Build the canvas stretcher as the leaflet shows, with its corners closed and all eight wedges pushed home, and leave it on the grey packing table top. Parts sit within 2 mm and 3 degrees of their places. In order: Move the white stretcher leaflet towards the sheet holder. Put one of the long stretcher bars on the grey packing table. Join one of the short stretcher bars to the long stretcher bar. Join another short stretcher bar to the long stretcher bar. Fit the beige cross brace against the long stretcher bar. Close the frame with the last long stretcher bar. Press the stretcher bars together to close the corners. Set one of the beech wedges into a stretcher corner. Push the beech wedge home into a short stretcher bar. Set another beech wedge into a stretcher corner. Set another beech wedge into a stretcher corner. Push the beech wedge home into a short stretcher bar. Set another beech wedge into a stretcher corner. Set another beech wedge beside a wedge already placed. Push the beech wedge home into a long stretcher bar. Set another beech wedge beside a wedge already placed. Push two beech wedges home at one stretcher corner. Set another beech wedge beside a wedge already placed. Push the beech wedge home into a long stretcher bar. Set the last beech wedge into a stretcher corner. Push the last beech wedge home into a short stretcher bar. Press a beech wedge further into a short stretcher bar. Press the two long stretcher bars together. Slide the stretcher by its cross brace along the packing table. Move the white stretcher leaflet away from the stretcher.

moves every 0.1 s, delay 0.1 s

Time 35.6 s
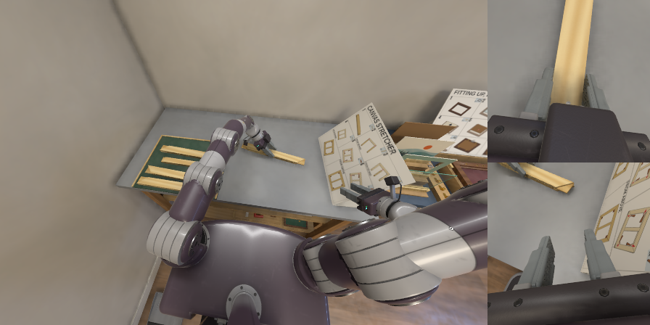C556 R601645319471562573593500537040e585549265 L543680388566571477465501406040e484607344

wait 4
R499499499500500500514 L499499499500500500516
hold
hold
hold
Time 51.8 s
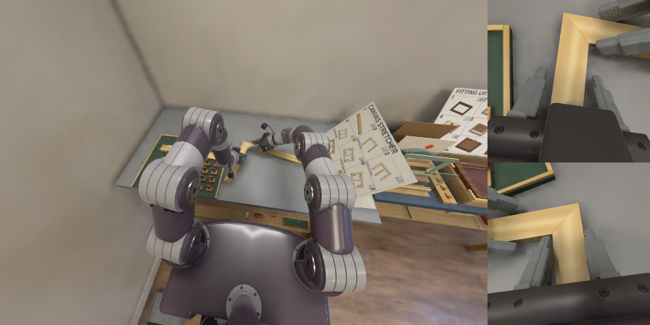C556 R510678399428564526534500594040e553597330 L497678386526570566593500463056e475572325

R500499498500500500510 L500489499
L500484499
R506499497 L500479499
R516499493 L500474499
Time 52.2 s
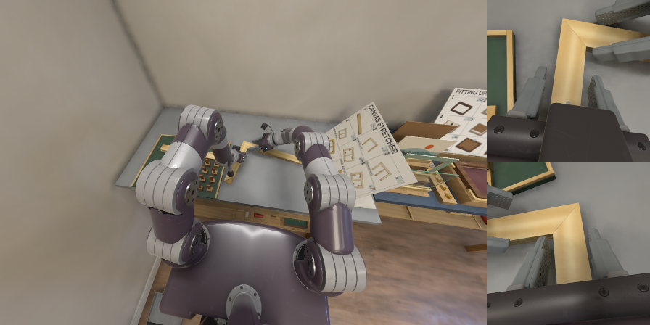C556 R510678398428564526534500594050e554597330 L497673385526570566593500463056e475567322

R527499489 L495469498500498500500
R535499485 L488462496500493500500
R540499483 L472467493500485500500
R541499483500500500500 L451483488500474500500
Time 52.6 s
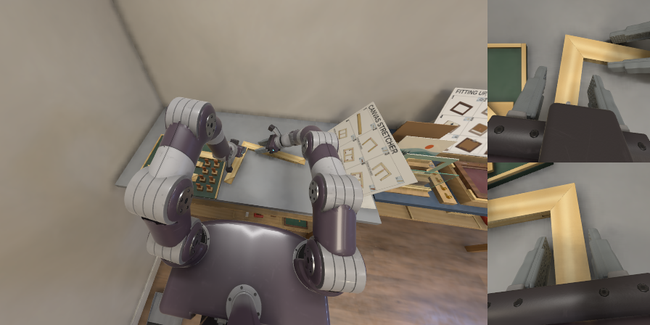C556 R523678394428564526534500594050e562593328 L493659384522570568595500470056e471555313

R541500483 L437496484500467500500
R541500483 L432500483500465500500
R541500483499501500500 L432500482500464501500
R541500483 L431500480500464501500
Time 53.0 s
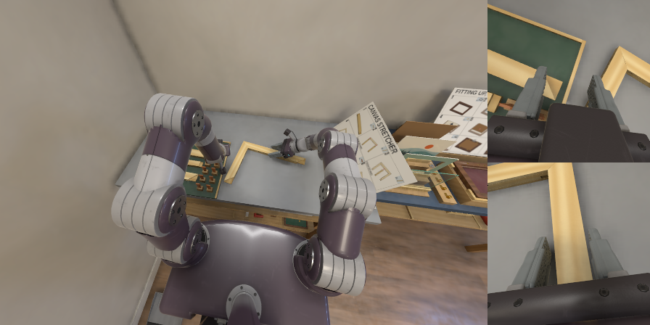C556 R541678387428564527534500594050e573591324 L467657378490570570599498516056e467552310

R539500483 L431500478500464501500
R535500485 L432499478500463501500
R529500487 L433499477499463501500
R523500490 L433500476499464501500
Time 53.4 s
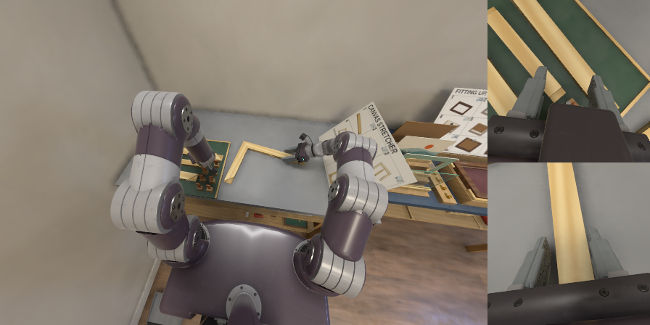C556 R557679381428564527535500594050e583591321 L438656370456571556577498564056e460551312

R515500493500500500500 L434500475499464501500
R507499496 L435500475500464501500
R501499498 L445508478500469501500
L462521484499478501500
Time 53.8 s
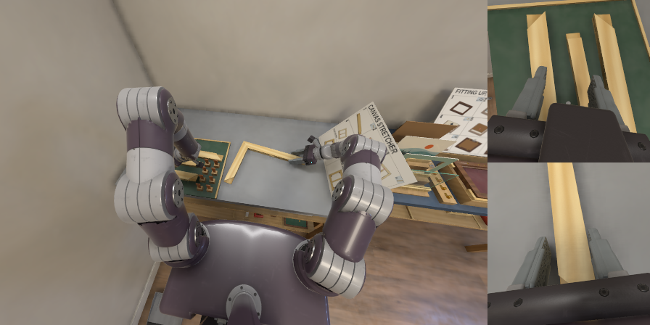C556 R563679379428564527535500594050e585592320 L410657360435571527536498593056e451553318

L479527490499487501500
L492525496
L499517498
R500499499 L500508498
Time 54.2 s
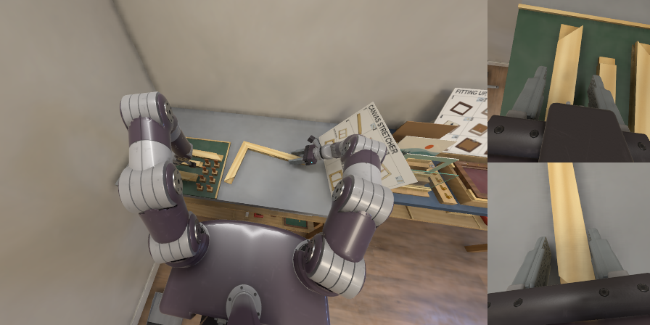C556 R563679379428564527535500594050e585591319 L403668357432571515520499598056e447562324

hold
hold
hold
hold
R501499500 L496502499
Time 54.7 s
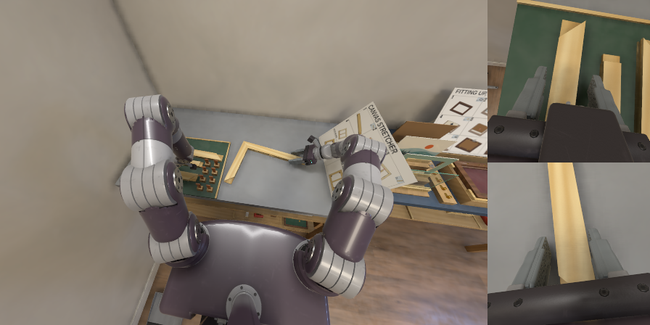C556 R563679379428564527535500594050e585592320 L402669357431571515520499598056e447563325

R501499501500499500500 L492506499
R501499501 L492511500
L494513500
L497512499
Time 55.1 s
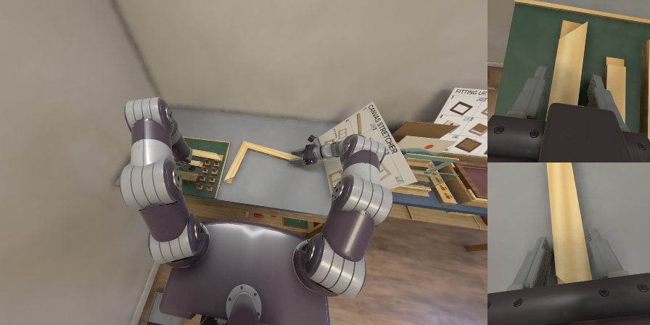C556 R563679380428564526534501594050e585592320 L399674357431571515520499598056e445567327

L500509499501500501500
R500499499 L501505499
hold
L500499499
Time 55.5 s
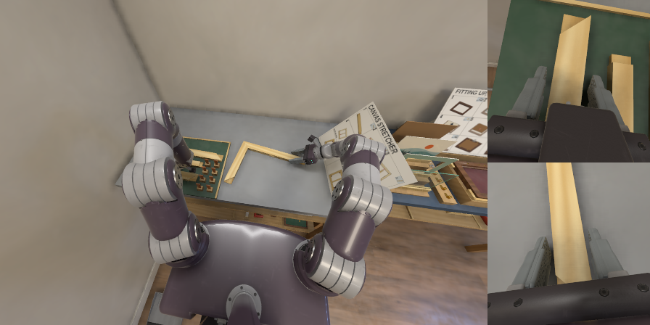C556 R563679380428564526534501594050e585592320 L399676357431570515520499598056e444569328

R500499499500500500460 L500499499500500500460
R500499499500500500460 L500499499500500500460
R500499499501500500460 L500499499500500500460
R500499499501500500490 L500499499500500500490
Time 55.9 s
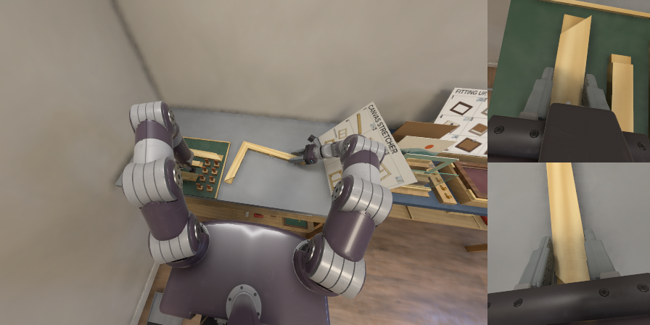C556 R563679380428564526534500594040e585592320 L399676357431570515520499598040e444569328

R500499499500500500490 L500499499500500500490
R500499499500500500490 L500499499500500500490
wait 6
L499499499
hold
hold
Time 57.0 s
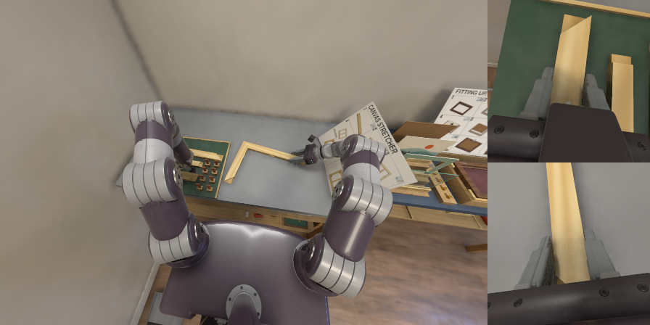C556 R563679380428564526535501594040e585592320 L399676357431570515520499598040e444569328

hold
L500495498
L500491498
L500487499
L500483499
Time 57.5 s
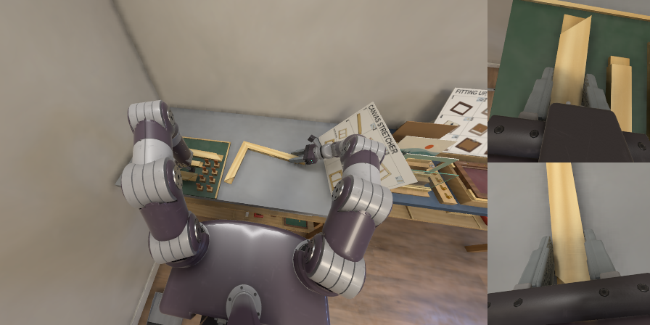C556 R563679380428564526535501594040e585592320 L399674357431570515520499598040e445567326

L500476499
L502470498500500500500
L514467497500504500500
L529468496500509500500
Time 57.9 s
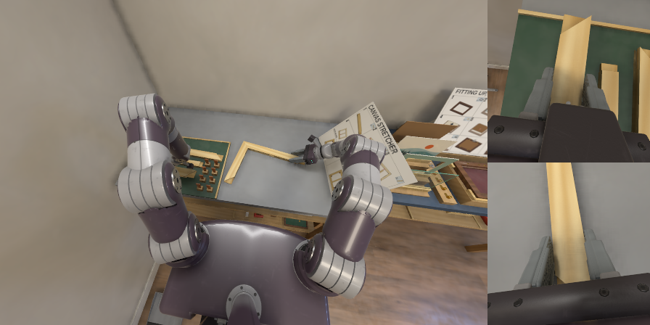C556 R564679380428564526534501594040e586592320 L400663357431571516521498598040e448557320

R500499499 L544479494500513500500
L554493493500516500500
L558500493500518500500
L559501493500519500500
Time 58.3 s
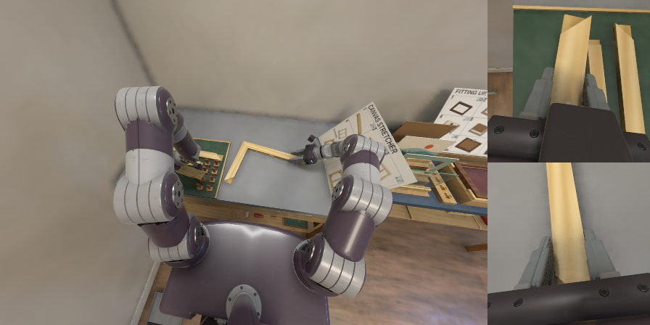C556 R563679380428564526535501594040e585592320 L420656354435570530541498591040e460550312

L560500493499519500500
L560500493499519500500
L560500492500519499500
L560500492500519499500
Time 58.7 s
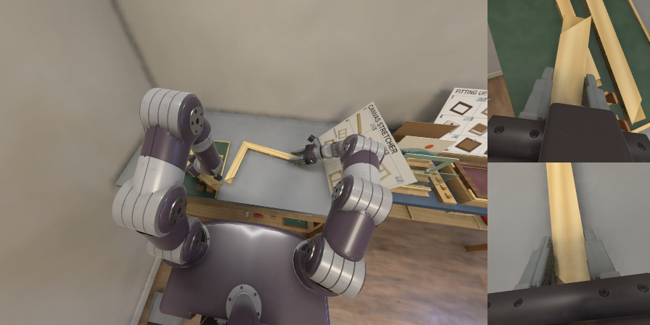C556 R563679380428564526535501594040e585592320 L447656351446570547565500576040e474549306

L560500493500519499500
L561501493500519500500
L561501492500519500500
L561500492499519499500
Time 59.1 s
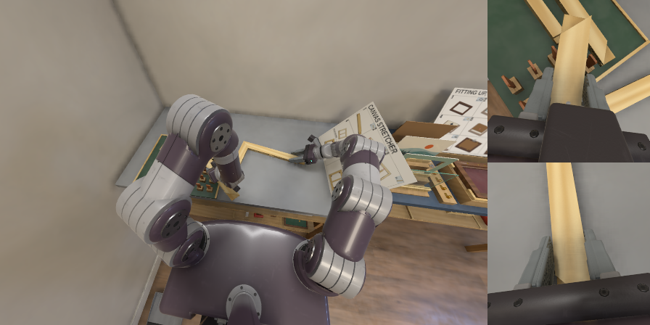C556 R563679380428564526535501594040e585592320 L473656348460569560583500555040e487549299

L561500492499519499500
L562500492500519500500
L562500492500519500500
L562500491500520499500
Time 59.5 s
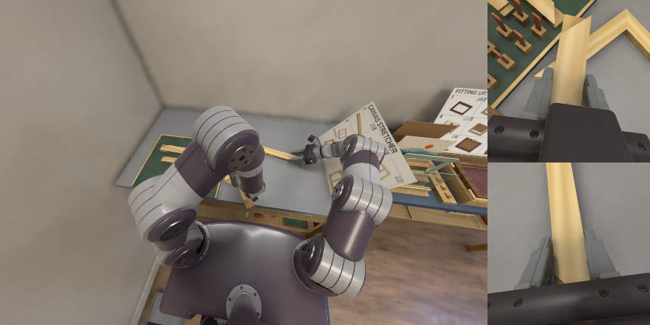C556 R563679380428564526535501594040e585592320 L500656345478569569595500531040e497550292

L562500490499520499500
L562500490499519500500
L562500490500519500500
L563499490500520499500
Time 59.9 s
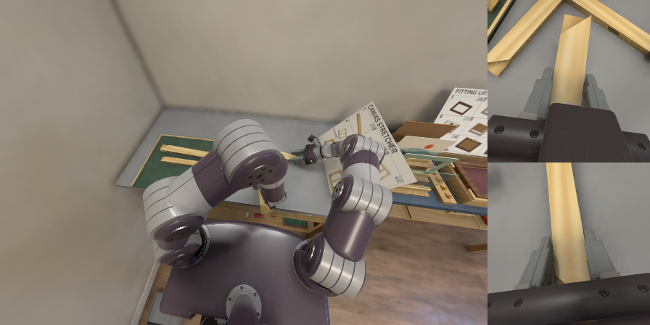C556 R563679380428564526535501594040e585592320 L526656341497570572600501503040e505553287

L563499490500520499500
L561502489500519499500
L555511491500517500500
L547522494500515500500
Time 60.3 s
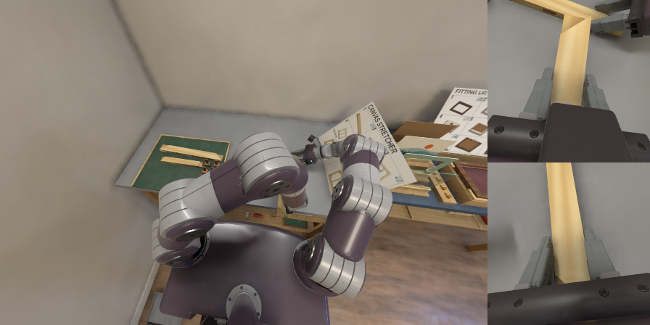C556 R563679380428564526535501594040e585592320 L553657337517569570597501476040e512558285

L529531500500510499500
L512536505
L503531506
L501522504
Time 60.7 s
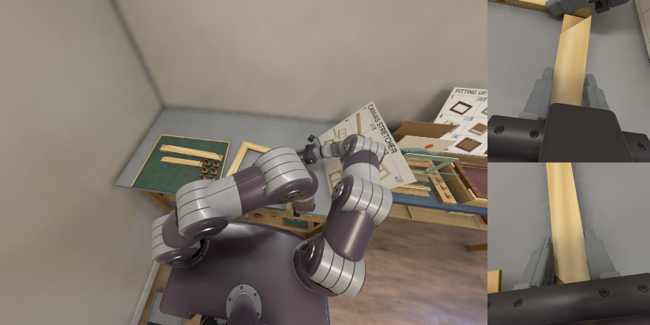C556 R563679380428564526535501594040e585592320 L564671338524569568594501466040e520570288

L500511501
hold
L499500499
hold
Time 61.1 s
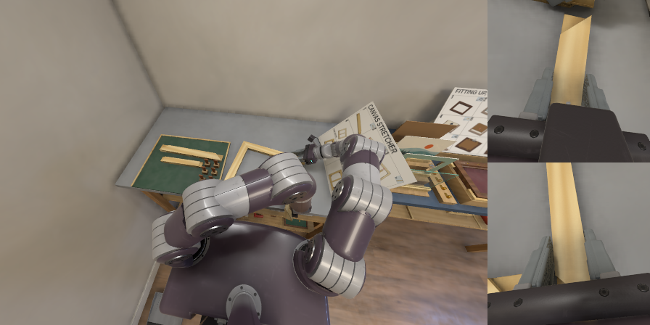C556 R563679380428564526535501594040e585592320 L564675338525569568594501465040e521573289

hold
hold
L498499499
L498499500
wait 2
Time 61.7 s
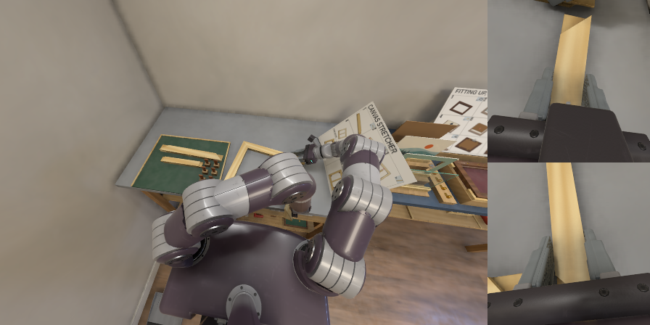C556 R563679380428564526535501594040e585592320 L564675339525569568594501465040e521573289

hold
L499500499
L501502499
L502503500499500499500
L502503500
L502503501
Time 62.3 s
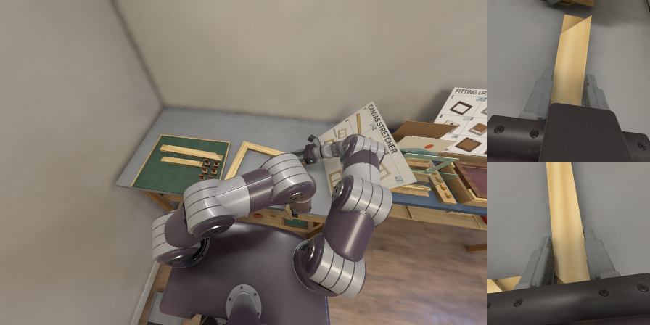C556 R563679380428564526535501594040e585592320 L565677339525570567594500466040e521574290

L502503501
L502502502
L502501503500500499500
L501501504
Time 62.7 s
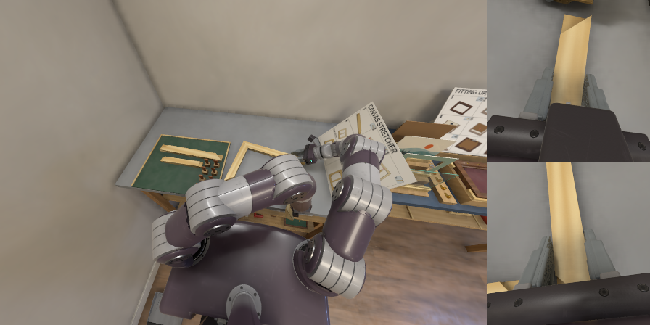C556 R563679380428564526535501594040e585592320 L566678340525570567594500465040e522576291

L501501504
L501501504
L501501505
L501501506
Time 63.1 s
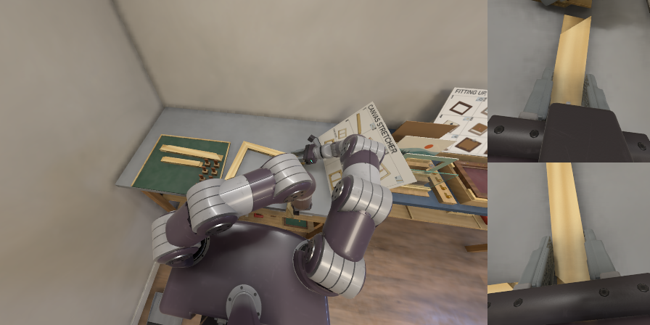C556 R563679380428564526535500594040e585593321 L567678342526570567594499465040e522577292

L501501506
L501501505
L501501505
L500501505
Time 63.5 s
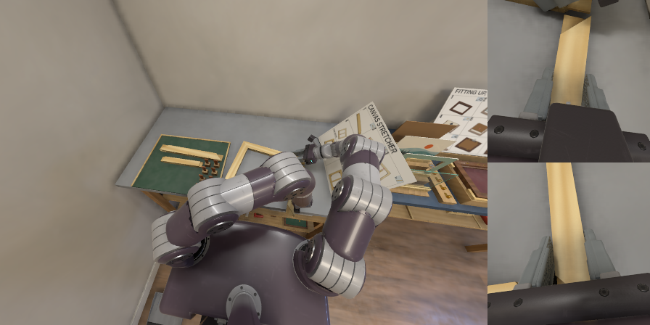C556 R563679380428564526535501594040e585593320 L568678344526570567594499465040e523577294

L500501505
L501501505
L501501505
L500501505
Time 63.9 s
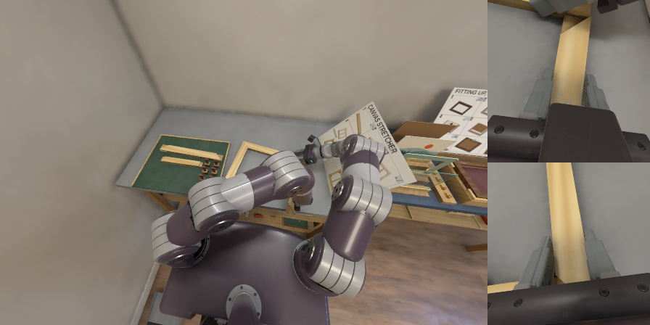C556 R563679380428564526535501594040e585593320 L569678347526570567594499465040e523578295

L500501506
L501501506
L501501506
L501501506
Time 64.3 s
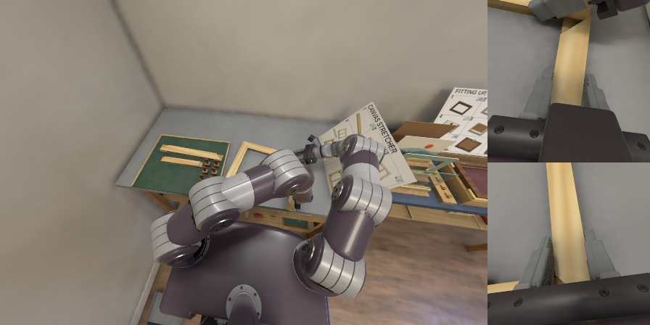C556 R563679380428564526534500594040e585593321 L570678348525570567594499465040e522578296

L501501507
L501501507
L501501506
L501501506
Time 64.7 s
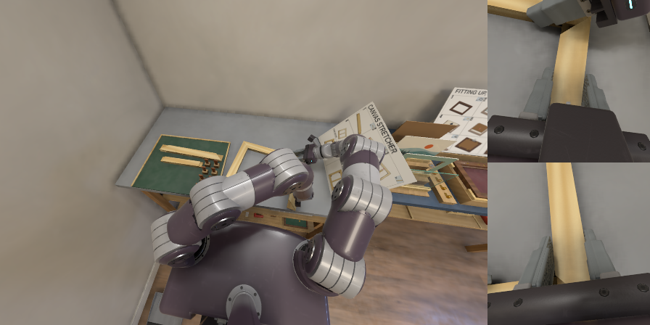C556 R563679380428564526534500594040e585593320 L571678351526570567594499465040e522579297

L501501506
L500501505
L500501504
hold
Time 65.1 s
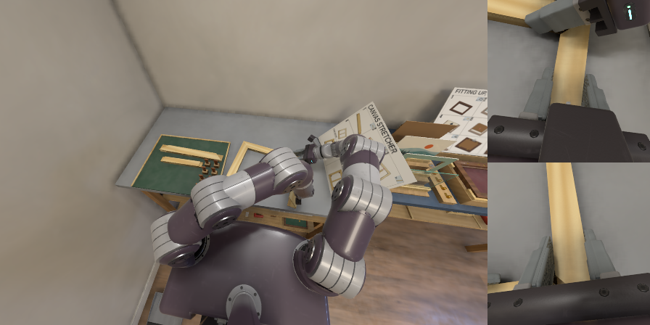C556 R563679380428564526534500594040e585593320 L571678353526570567594499465040e522580298

hold
hold
L500501502
L500501503
L500501504
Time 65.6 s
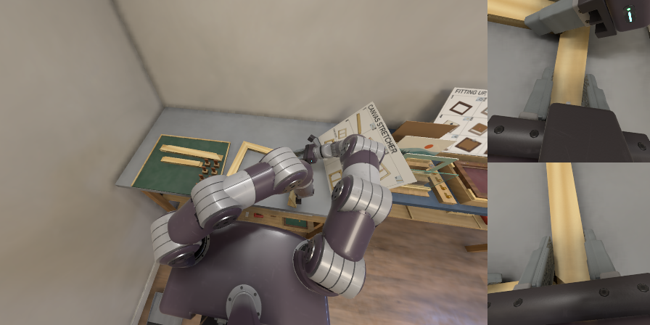C556 R563679380428564526534500594040e585593321 L572678354526570567594499465040e523580299

L501501505500499500500
L501501505
L501501505
L500501503
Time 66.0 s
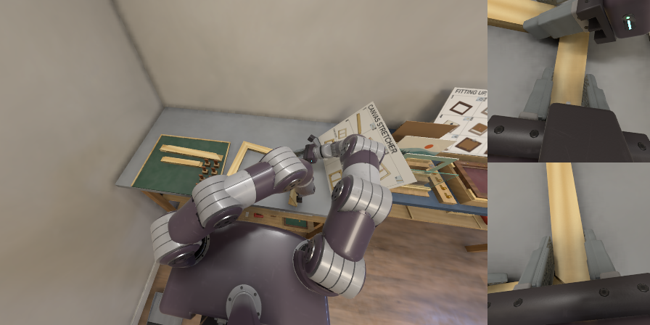C556 R563679380428564526534500594040e585593320 L572678355525570567594499466040e523580299

L500501503
L500501503
hold
hold
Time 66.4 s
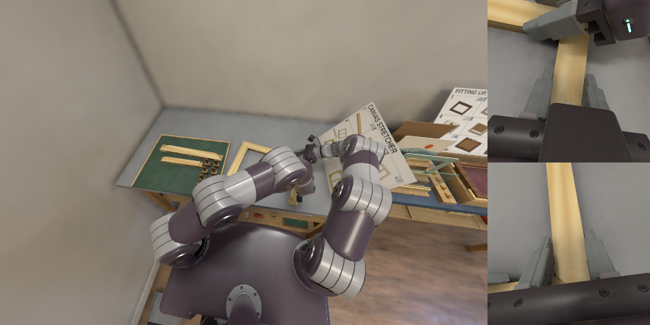C556 R563679380428564526534500594040e585593320 L573678356525570567594499466040e523581300

L499501500
L498501499
L497501497
L496501495
L496501494
L496501494
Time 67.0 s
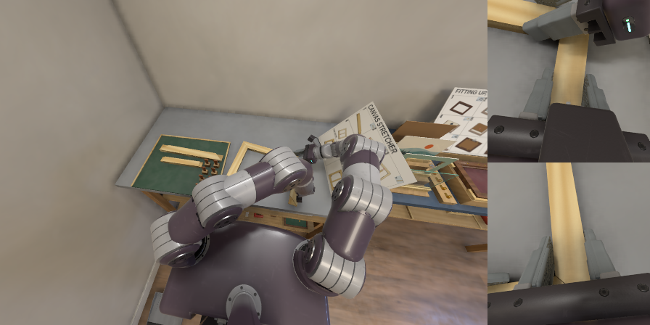C556 R563679380428564526535500594040e585592320 L572678355525569567594499466040e523580299

L496501494
L496501494
L497501496
L498501499
